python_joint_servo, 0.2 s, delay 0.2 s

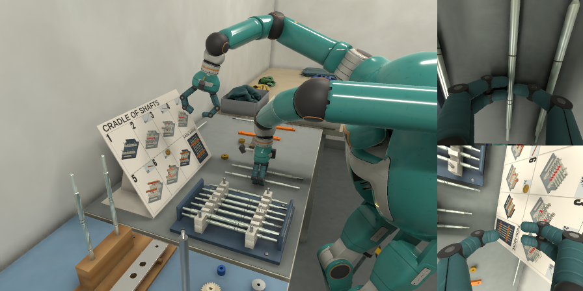R joints 125 74 -103 96 99 -68 61, 584 -268 224, 29 -1 -96, 92 -27 28, 31, tips 0 -24 129, 12 23 131, -12 24 130. L joints 117 2 -104 74 -76 61 -30, 372 -174 0, -1 0 -100, -52 -86 0, 6, tips 0 13 130, 12 -11 131, -12 -10 131. Torso joints 438. Base. Camera 652 652 554, -14 -89 -43, -99 15 1
right.servo_j([2.184, 1.292, -1.800, 1.669, 1.732, -1.179, 1.070])
right.gripper.move(0.031)
right.move_thumb(0.000, -0.024, 0.129)
right.move_index(0.012, 0.023, 0.131)
right.move_middle(-0.012, 0.024, 0.130)
left.servo_j([2.046, 0.035, -1.815, 1.286, -1.332, 1.064, -0.517])
left.gripper.move(0.006)
left.move_thumb(0.000, 0.013, 0.130)
left.move_index(0.012, -0.011, 0.131)
left.move_middle(-0.012, -0.010, 0.131)
torso.move(0.438)
base.move(0.000, 0.000, 0.000)

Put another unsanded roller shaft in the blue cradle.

right.servo_j([2.185, 1.292, -1.799, 1.669, 1.732, -1.180, 1.070])
right.move_index(0.012, 0.024, 0.131)
right.move_middle(-0.012, 0.023, 0.130)
left.servo_j([2.043, 0.033, -1.817, 1.283, -1.333, 1.062, -0.518])
left.gripper.move(0.000)
left.move_thumb(0.000, -0.005, 0.116)
left.move_index(0.012, 0.004, 0.121)
left.move_middle(-0.012, 0.005, 0.121)
